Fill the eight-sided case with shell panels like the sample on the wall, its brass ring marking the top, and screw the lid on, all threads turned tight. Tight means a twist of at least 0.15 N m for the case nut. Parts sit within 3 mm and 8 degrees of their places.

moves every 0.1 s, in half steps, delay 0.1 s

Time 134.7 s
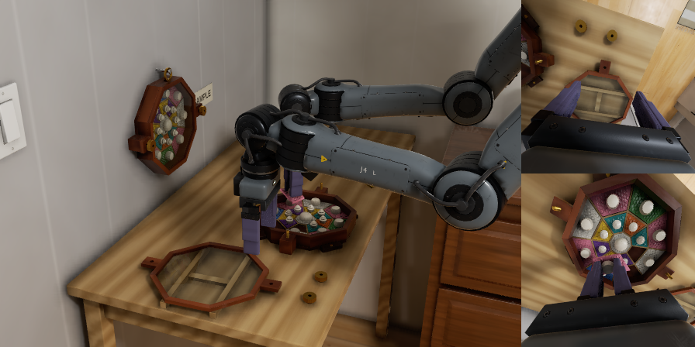C524 R519660572500600500537500407021e608596559 L503646498500600500472500404094e580597451

R459522445500494500500
R473526466499496502500
R486524481
R494514493500498500500
R499504497
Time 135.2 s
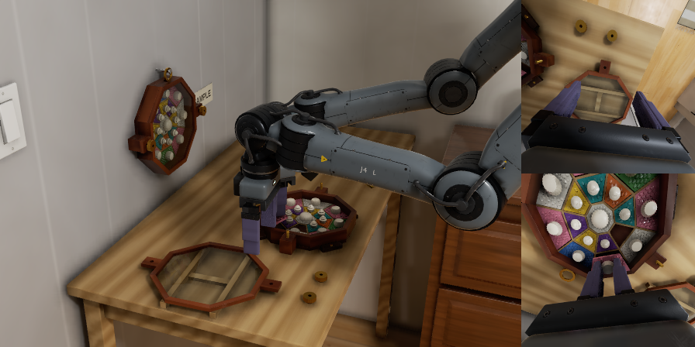C524 R511666561500600500541500409021e598589556 L503646498500600500472500404094e580597451

hold
hold
R498516499
R496528499
R496524499
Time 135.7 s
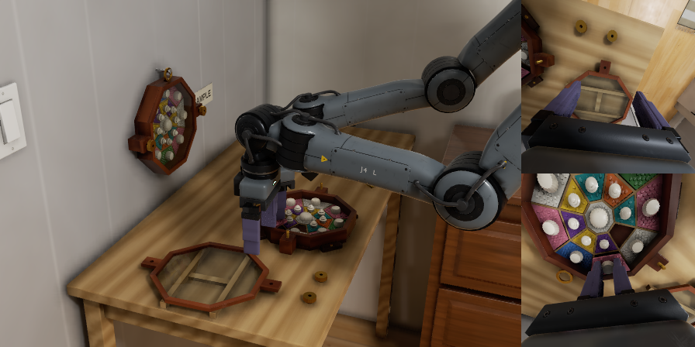C524 R510668561501600500542500409021e597588556 L503646498500600500472500404094e580597451

R498518499
R500516500
R498514499
R500508500500502500500
hold
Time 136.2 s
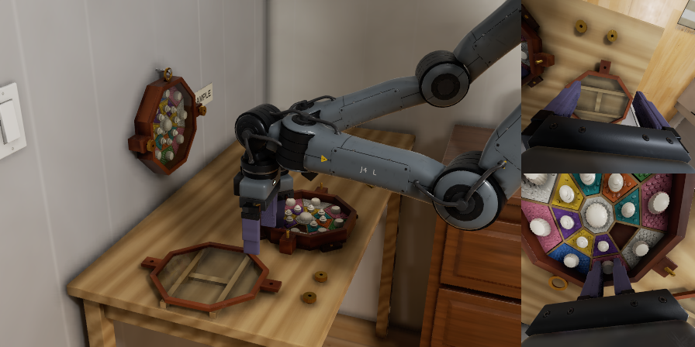C524 R510673560500600500542500409021e593585556 L503646498500600500472500404094e580597451

hold
hold
hold
R501502503
hold
hold
hold
R502502501500500500510
R502502501500500500509
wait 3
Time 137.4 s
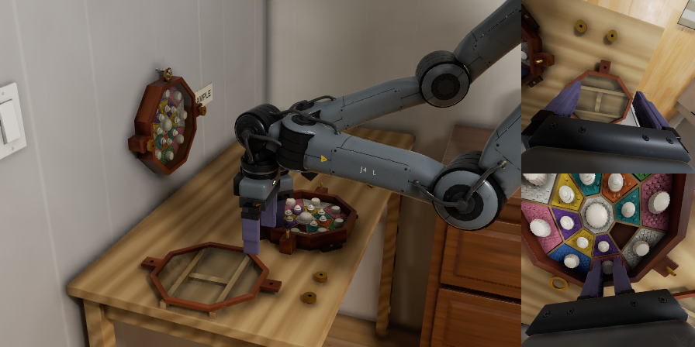C524 R510673561500600500541500409025e594585556 L503646498500600500472500404094e580597451

hold
R498488499
R498466499
R504452506500498500504
R516452515500496500500
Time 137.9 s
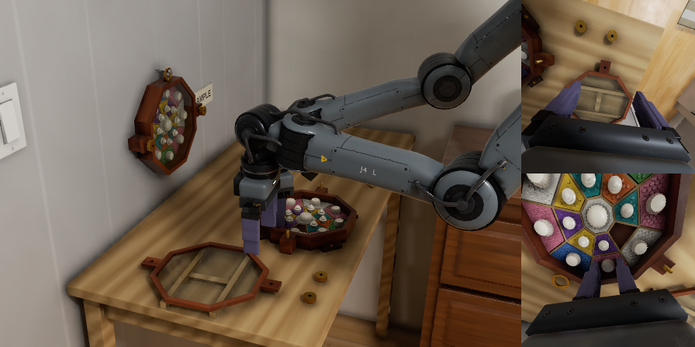C524 R510670561500600500541500409030e595587556 L503646498500600500472500404094e580597451

R532462532500494500500
R551476550500490500500
R568490568500486500500
R582498580500482500500
R588500587501480498500
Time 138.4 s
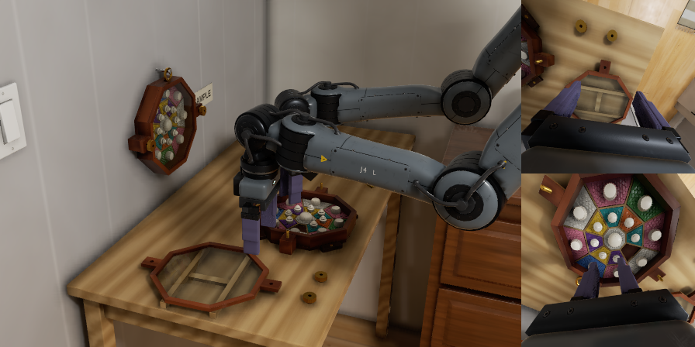C524 R523661574499600500550500413034e613599559 L503646498500600500472500404094e580597452

R590502587499482497500
R588502587498482499500
R588500587500482500500
R588500587501482498500
R586502586501482498500
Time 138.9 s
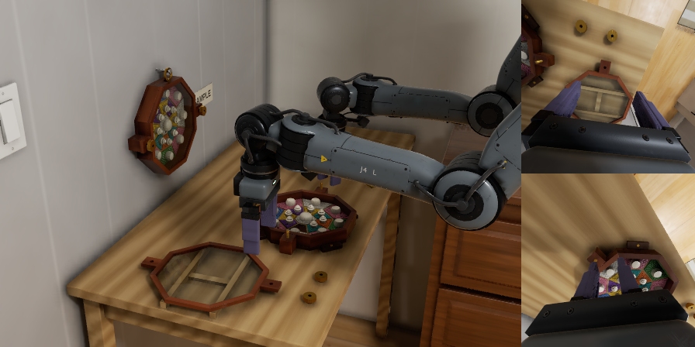C524 R546661596500600500563500423034e625603560 L503646498500600500472500404094e580597452

R583504583500482500500
R580508579500482500500
R570510569500486500500
R556512554501490498500
R538516539501492498500
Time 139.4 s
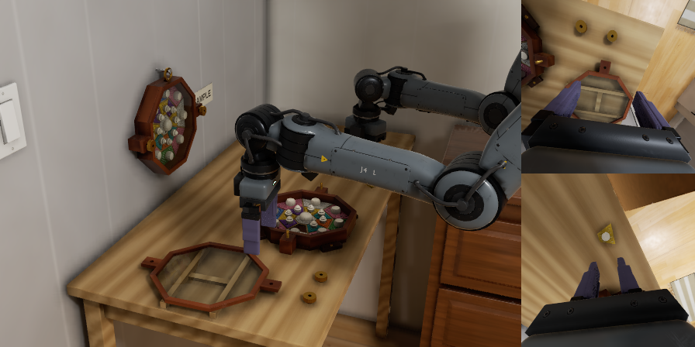C524 R568662618499600499575500434034e632605562 L503646498500600500472500404094e580597452

R523518522
R511514511502498501500
hold
hold
hold
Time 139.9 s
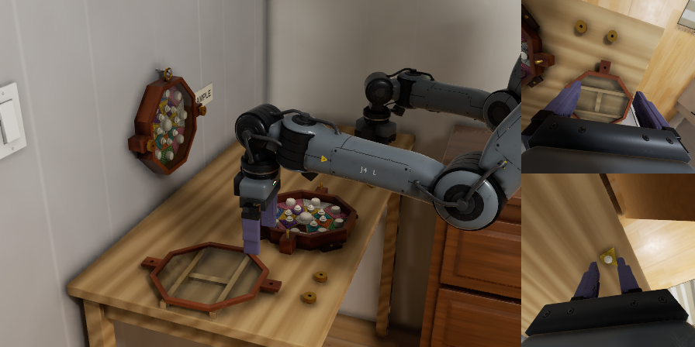C524 R574666624500600500578500437034e636605566 L503646498500600500472500404094e580597452

hold
hold
hold
R498500499
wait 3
R500520500
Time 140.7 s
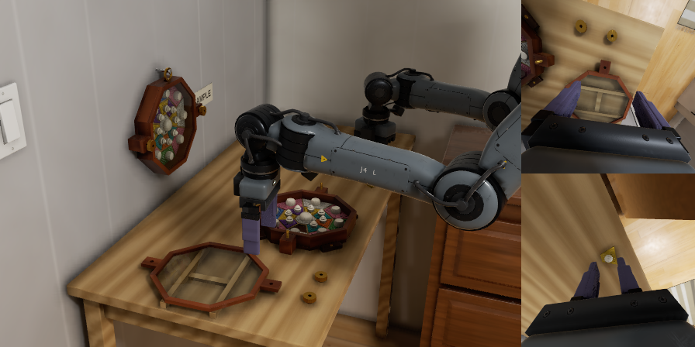C524 R574666624500600500578500437034e636605566 L503646498500600500472500404094e580597451

R500540500
R502542501
R502534501500498500466
R500520500
hold
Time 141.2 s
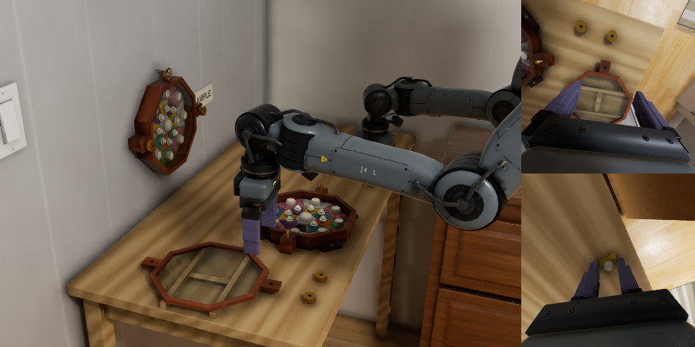C524 R574675624500600500578500438034e639604571 L503646498500600500472500404094e580597451

hold
hold
hold
R500496500
R498478499
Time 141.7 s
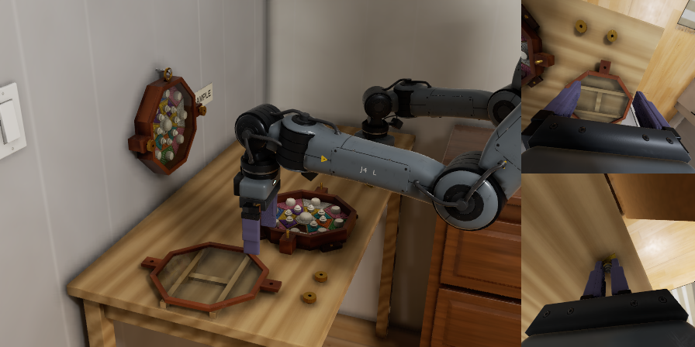C524 R574675624500600500578500438015e639604571 L503646498500600500472500404094e580597451

R497458497500502500500
R491448490500508500500
R483446478498512499500
R468454457498522499500
R453464440501534498500
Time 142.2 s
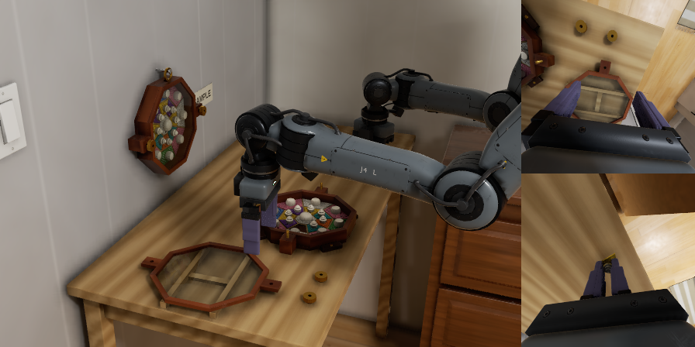C524 R572664622500600500575500434015e634605564 L503646498500600500472500404094e580597451

R443480426501542498500
R436494417500546500500
R432500411500548500500
R430502410499550502500
R430500412499550502500
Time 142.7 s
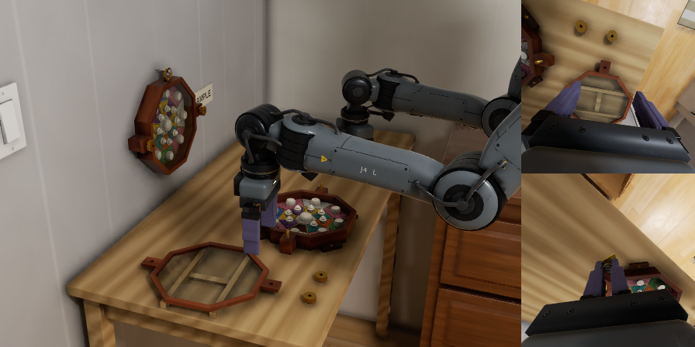C524 R556659601501600500543500410015e631606556 L503646498500600500472500404094e580597451

R432500411500548500500
R432500411500548500500
R433500413499548502500
R436502417499546502500
R440508423500542500500
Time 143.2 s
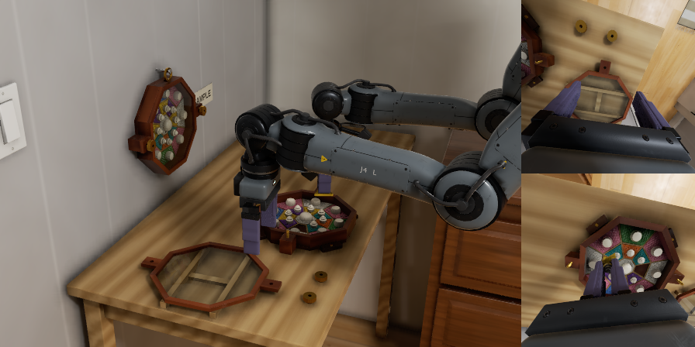C524 R535659573500600500492500400015e622603554 L503646498500600500472500404094e580597451

R452516438500534500500
R463520453499526502500
R478526470499518502500
R489526485500510500500
R496516494
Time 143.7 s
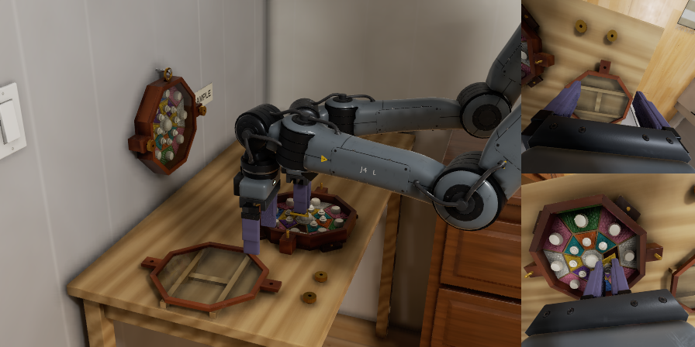C524 R525665560500600500466500406015e614600552 L503646498500600500472500404094e580597451

hold
hold
hold
R499512497484500507500
R500524496472500510500
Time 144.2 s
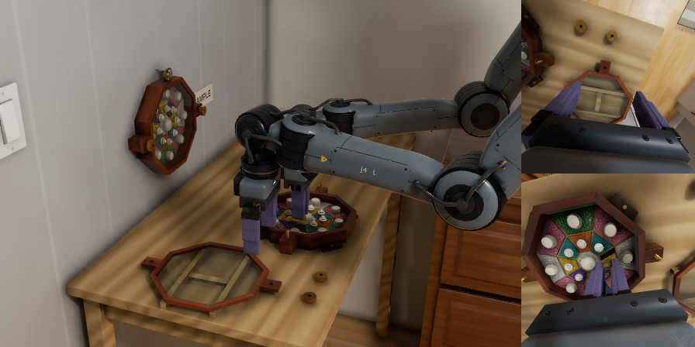C524 R524666559499600498465498406015e614600551 L503646498500600500472500404094e580597451

R503526497480498507500
R502520501
R500514504502500501500
R502508505505500498500
R501506503516500493500
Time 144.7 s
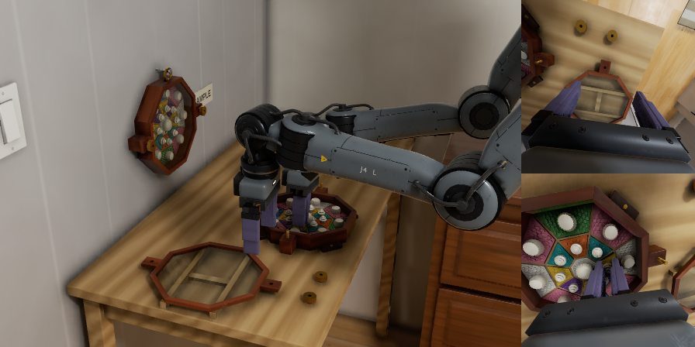C524 R524672559495599487466486407015e614600548 L503646498500600500472500404094e580597451

R498508499524500493500
R498506499517500494500
hold
hold
R500500500502500501510
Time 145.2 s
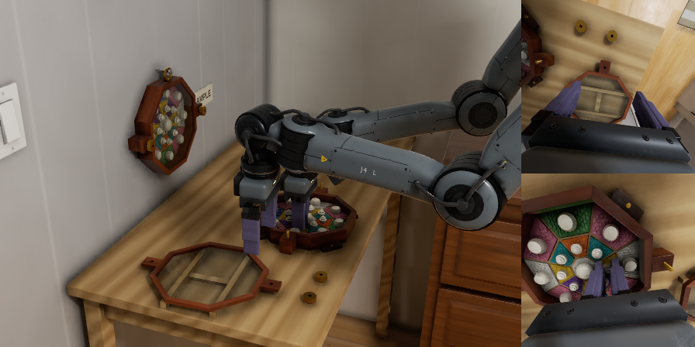C524 R524673559500600500466500406015e612599552 L503646498500600500472500404094e580597451

R500500500502500501509
hold
hold
hold
hold
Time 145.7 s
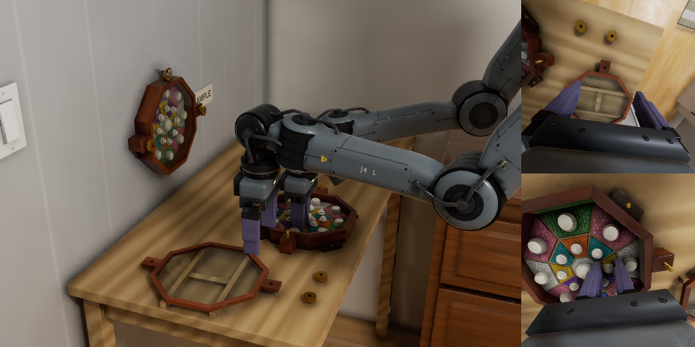C524 R524673559500600500466500406024e613599552 L503646498500600500472500404094e580597451

R500498500
R500492500
R502482501
R500466500
R500454500
R500454500
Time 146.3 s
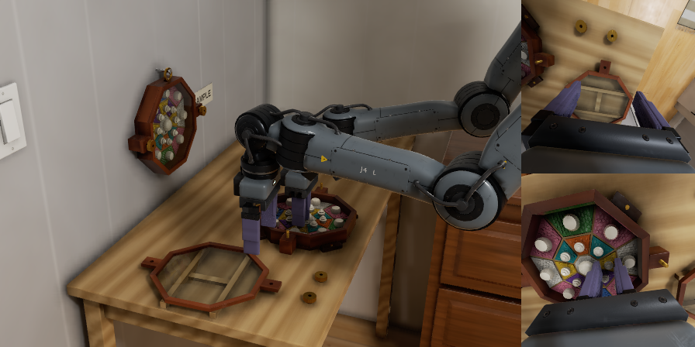C524 R524667559500600500466500406024e614600551 L503646498500600500472500404094e580597452

R500462500
R500476500
R500486500
hold
hold
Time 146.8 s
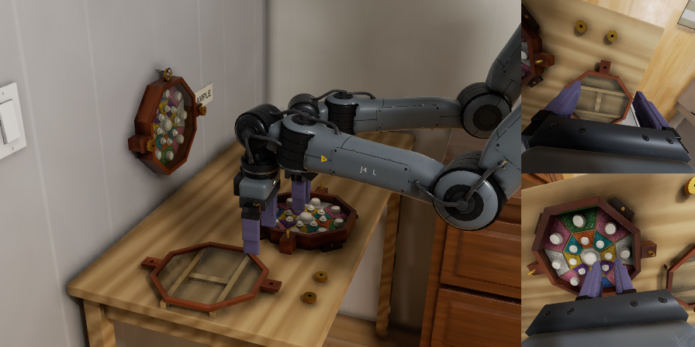C524 R524660559500600500466500406024e615600551 L503646498500600500472500404094e580597452

hold
hold
R500494500 L500496500
R500482500e498482499 L500482500e500482500
R500468500e498464499 L500466500e500464500
R497462501e498456499 L497460501e500456500
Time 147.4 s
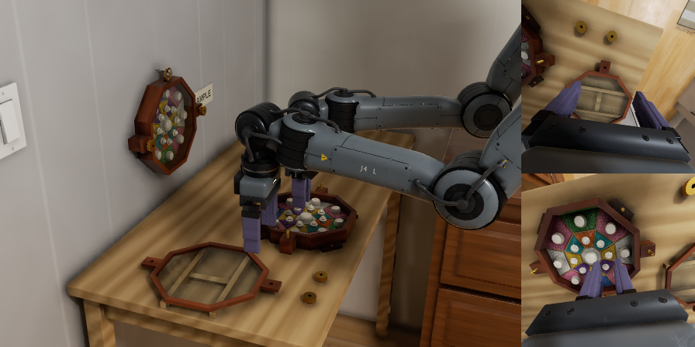C524 R525658559500600500466500406024e615599551 L503644498500600500472500404094e580596451

R500468500e498464499 L500468500e500464500
R501480498e499478502 L502480501e500478500
hold
hold
hold
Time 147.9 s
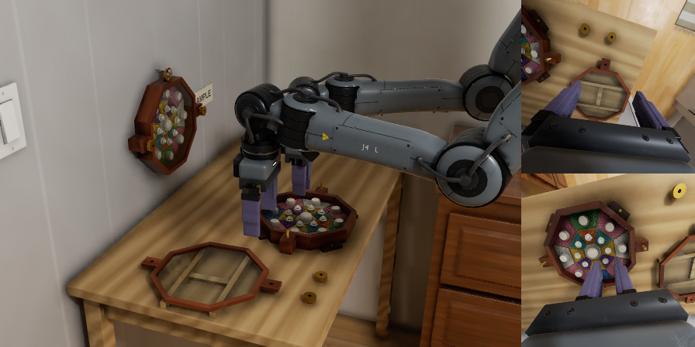C524 R524651559500600500466500406024e615591551 L503637498500600500472500404094e580588451

hold
hold
B502498503
B507493511
B514486522
B522478533
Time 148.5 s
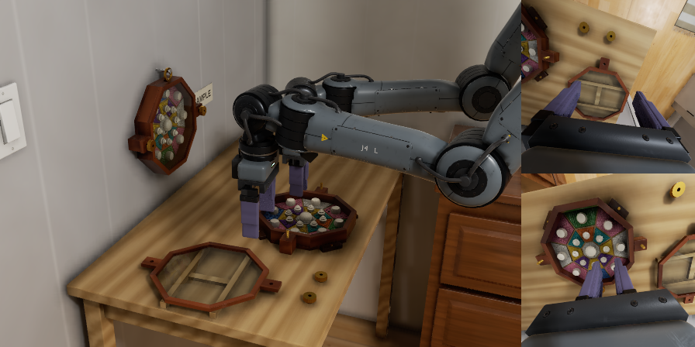C524 R522651558500600500468500405024e613591552 L502637497500600500474500403094e580588452

B529472544
B534467553
R497498501 B539463560
L498500499 B543460565
B546458569
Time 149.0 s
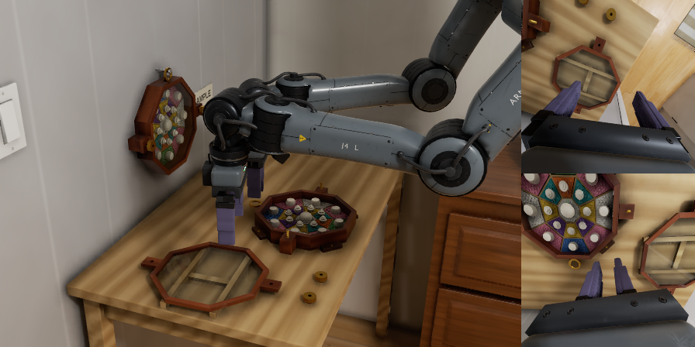C524 R496651555500600500487500401024e589591565 L488637491500600500494500400094e575588461

B548456572
B548456572
B547457571
B545460567
B541463562
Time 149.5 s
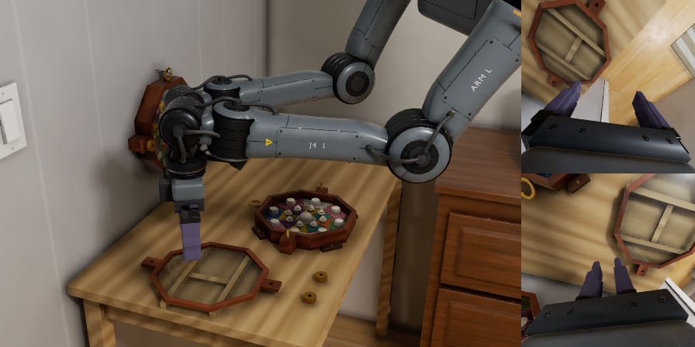C524 R461651541500600500515500401024e548591576 L471637477500600500521500402094e563588472

B536466555
B530471546
B523477536
B516484526
B509491515
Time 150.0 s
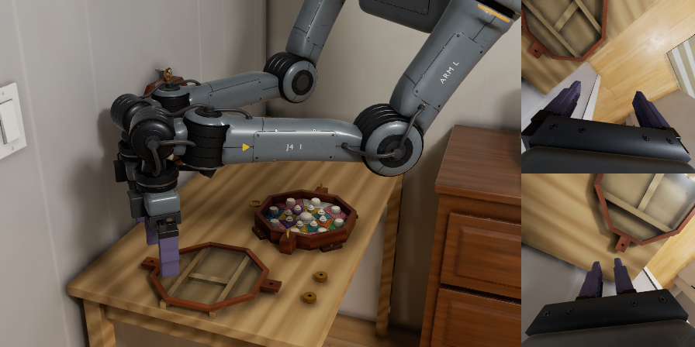C524 R441650526500600500533500406024e518591577 L463636465500600500539500408094e553588478

hold
hold
R503504499500488500522 L514508508500504500460 B500500500
R501504498500474500500 L525514518500512500460
R503508497500454500500 L542526534500520500460
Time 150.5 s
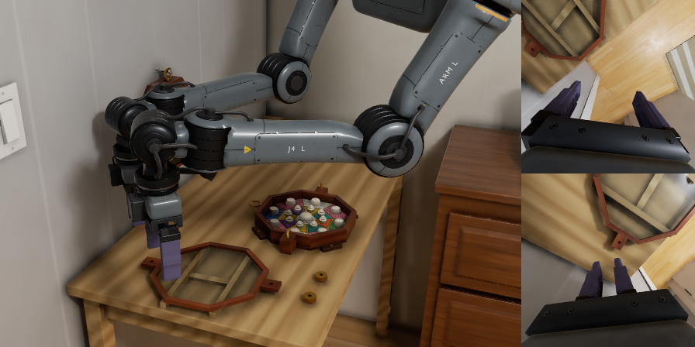C524 R440651524500600500543500410024e514591577 L465638466500600500537500407094e555590479

R507512494500434500500 L559536547500526500500
R509516493500418500500 L578548559500534500500
R507518492500408500500 L586552566500540500460
R509518493501404498500 L589554568501540498500
R509518493501402498500 L589554568501540498500
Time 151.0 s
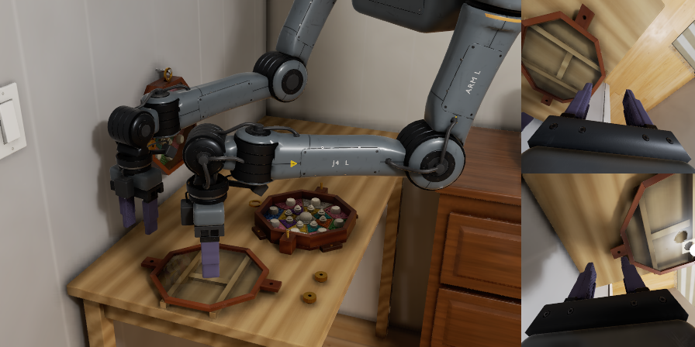C524 R442656522500600501595500469046e511590577 L486651482500600500504500400046e577598485

R507518492498402499500 L586550566500538500500
R507518492498404499500 L579546561500534500500
R507516492500404500500 L563534548503528499500
R507514492500404500500 L546522536503522499500
R507508492500408500500 L529518524500514500500
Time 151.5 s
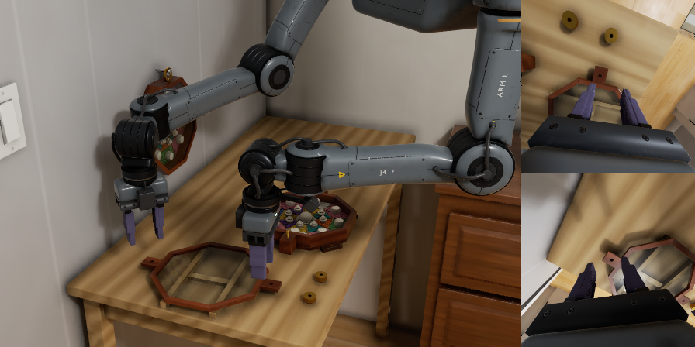C524 R444660520500600500586500551046e505587579 L505661497500600500476500403046e593600485

R507502494500416500500 L516516513500508500500
R505504493499430497500 L507510503
R504512495499448497500 L502502501
R503514497500466500500
R501514498500482500500
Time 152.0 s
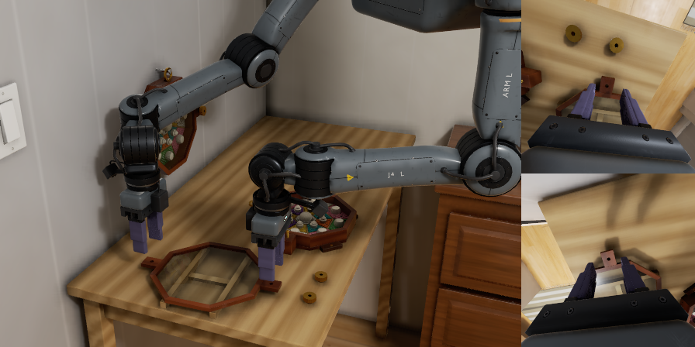C524 R446662519500600500535500594046e497582579 L508664499500600500470500404046e597600484

R500510500
hold
R500500500500500500500
hold
R500504500 L500504500
R502520501 L501522503
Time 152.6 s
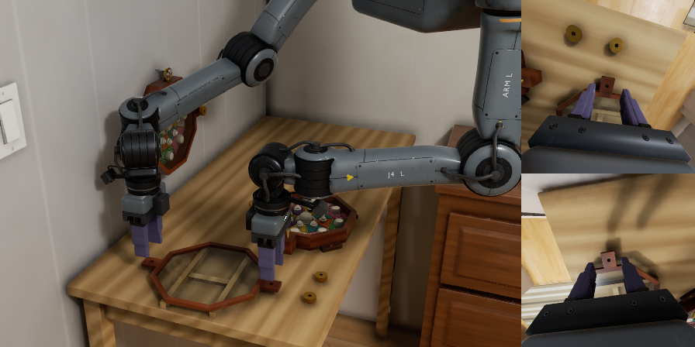C524 R446664519500600500530500596046e495581579 L508664499500600500470500404046e597600485

R504538501 L503540503
R502542501 L504542501
R500534500499500502460 L502534501500500500460
R498518499499500502460 L500520500500500500460
R499506502500500500460 L500506500499500502460
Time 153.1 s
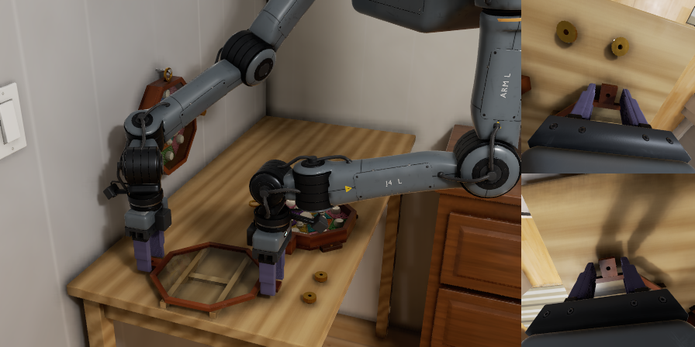C524 R446673519500600500530500595046e495581578 L509673500501600500470500404046e595600483

hold
R502500501500500500466 L500500500500500500500
L500500500501500498466
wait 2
R501498498 L500498500
R501480498 L500480500
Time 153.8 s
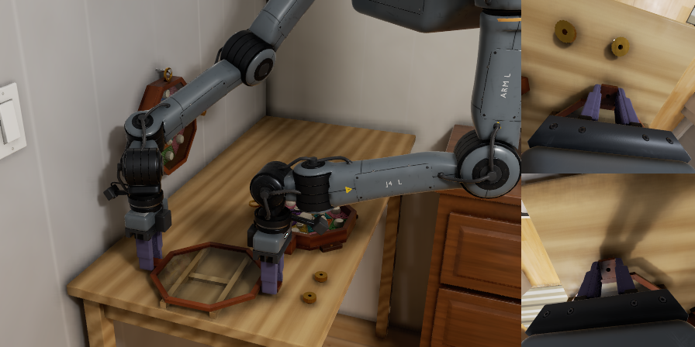C524 R446673519500600500530500595028e495581578 L509673500500600500470500404028e595600483

R501458498 L500458500
R500448500 L497448501500500500500
R500448500 L497448501
R501450498 L498448499
R501452498 L500450500
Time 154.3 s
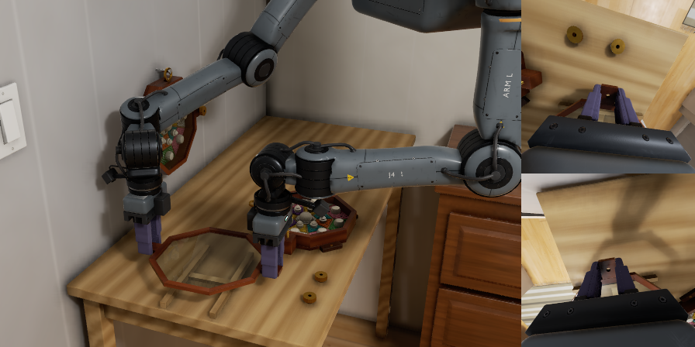C524 R446663519500600500530500595028e496582580 L509663500500600499470499404028e597599484

R501456498e513506488 L499454502
R500460500e519510484 L499458502
R501470498e519508484 L500468500
R500480500e515506489 L498480499
L499490502
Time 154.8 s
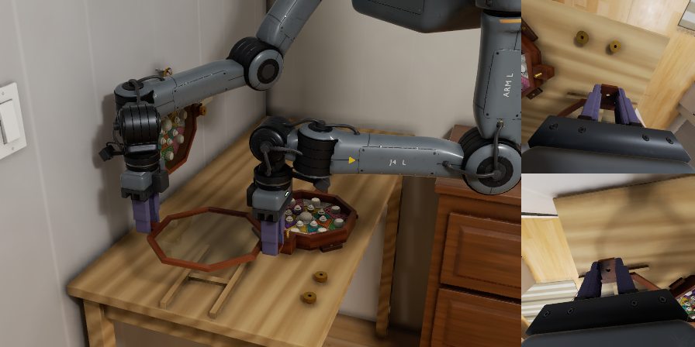C524 R446651519500600500529500596028e499583576 L509651500501600499471499404028e598600486

R500498500 L499496502
hold
hold
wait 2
R503500499
hold
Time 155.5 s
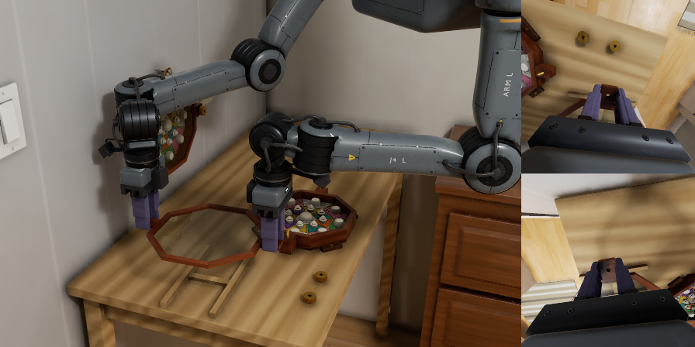C524 R446650519500600500530500595028e500584575 L509650500500600499470500404028e598599487

hold
hold
R501498498
R503490499e502492501 L497488501e501490503
R503474499e502476501 L499472502e501474503
R501460498e503464499 L497460501e501462503
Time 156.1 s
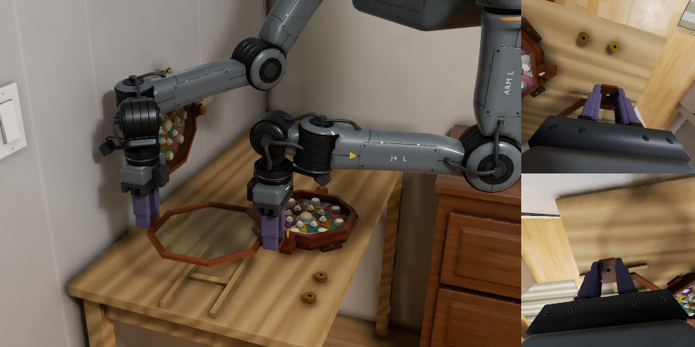C524 R447648519500600500530500596028e500583575 L509648500501600499470500404028e598599487

R501456498e503460499 L496456500e500460504
R503462499e502462501 L498462499e501460503
R503474499e500470504 L497474501e502468501
L499490502
hold
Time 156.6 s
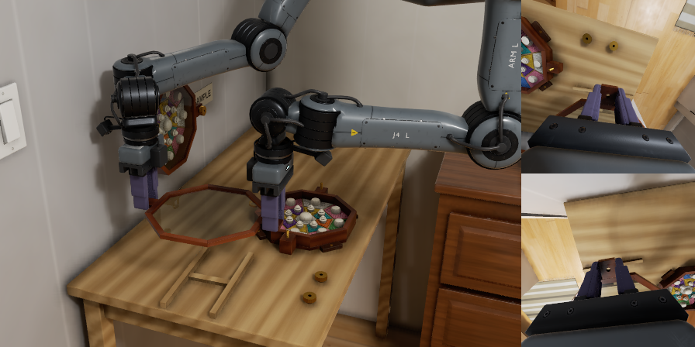C524 R446638519499600501530500595028e501573575 L509639500500600500470500405028e598588487

hold
hold
hold
R501500498 B497500496
B489502486
B479504473
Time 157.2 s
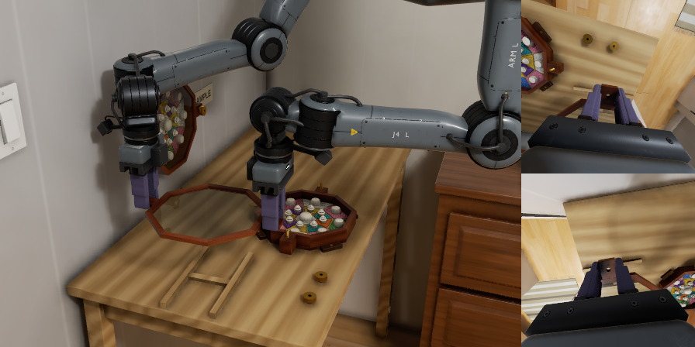C524 R447639520500600500531500595028e501573576 L509639500500600499470500405028e598588487

B469506460
B461508450
B455510441
B450512434
B446513430
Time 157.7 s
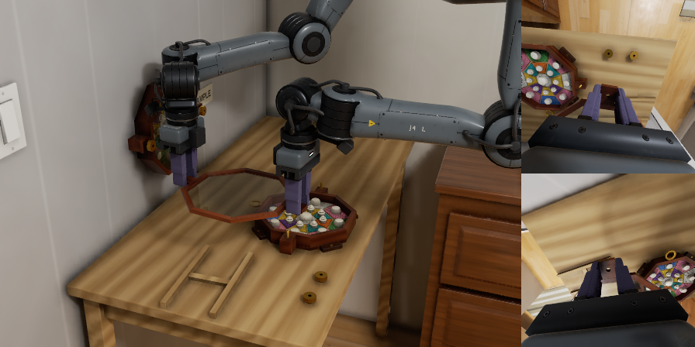C524 R465639549500600500548500588028e525573592 L523639518501600499452500412028e606588488

B444513427
B445513427
B447513429
B450512434
B454510440
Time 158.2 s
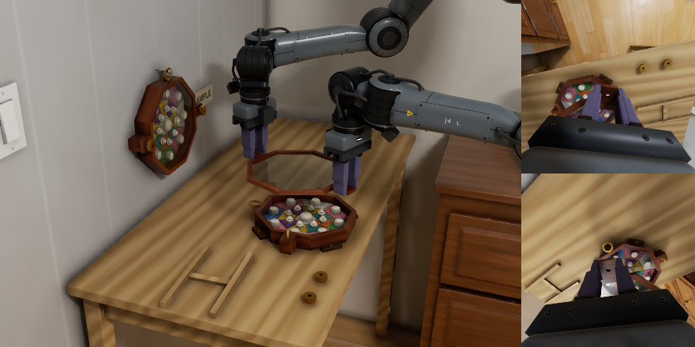C524 R502639583500600500570500571028e571573608 L548639538501600499430500429028e620588486

B461508449
B469506460
B478504471
B488503484
hold
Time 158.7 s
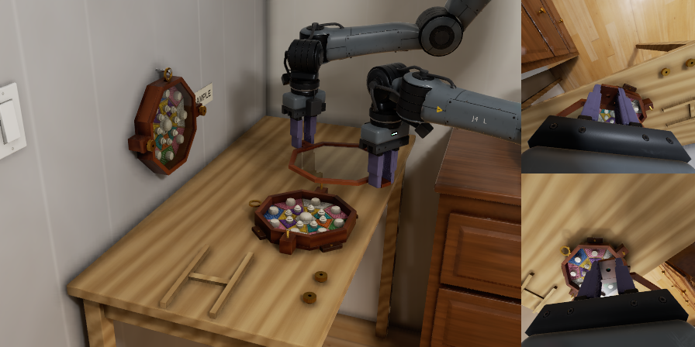C524 R528639598500600500581500559028e603573612 L566639546500600499419500441028e629588483

hold
hold
hold
hold
hold
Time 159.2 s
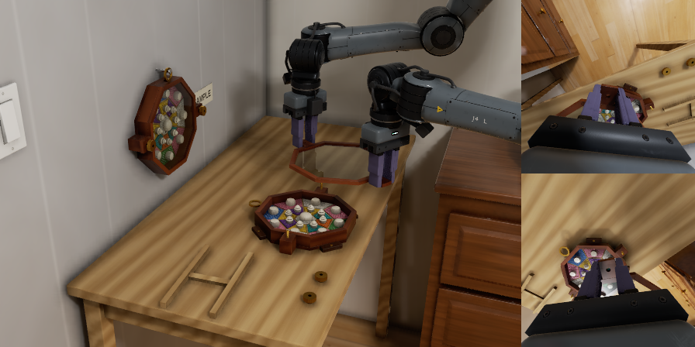C524 R527639598500600500581500559028e604573611 L566639546500600499419500441028e629588482

R501502503500506500500 L489502496502506501500
R504506506498514499500e513510494 L478504491502514501500
R508510512498524499500 L461508485502524501500
R514514514500536500500 L442514479502534501500
R518518514500546500500 L421518477502546501500
